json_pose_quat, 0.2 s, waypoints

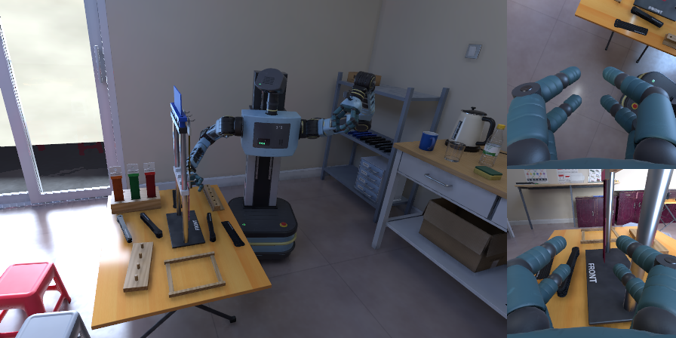R 334 -407 600, 98 19 2, 19 -98 -2, 52, tips 18 -34 131, 19 34 130, -19 34 131, -19 -34 131. L 488 223 972, 33 -44 -84, -80 -60 0, 22, tips 19 19 131, 19 -19 131, -19 -20 131, -19 19 130. Base. Camera 1679 -271 1303, -91 11 -40, 9 99 6
{"right": {"position": [0.334, -0.407, 0.600], "rotation": [0.075, -0.699, -0.060, -0.709], "gripper": 0.052, "thumb": [0.018, -0.034, 0.131], "index": [0.019, 0.034, 0.130], "middle": [-0.019, 0.034, 0.131], "ring": [-0.019, -0.034, 0.131]}, "left": {"position": [0.488, 0.223, 0.972], "rotation": [0.129, 0.857, -0.428, 0.255], "gripper": 0.022, "thumb": [0.019, 0.019, 0.131], "index": [0.019, -0.019, 0.131], "middle": [-0.019, -0.020, 0.131], "ring": [-0.019, 0.019, 0.130]}, "base": [0.000, 0.000, 0.000]}

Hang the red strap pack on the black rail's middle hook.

{"right": {"position": [0.280, -0.462, 0.587], "rotation": [0.082, -0.686, -0.071, -0.719], "thumb": [0.018, -0.035, 0.131], "index": [0.019, 0.034, 0.131]}, "left": {"gripper": 0.023, "thumb": [0.019, 0.020, 0.130], "index": [0.019, -0.020, 0.131]}}
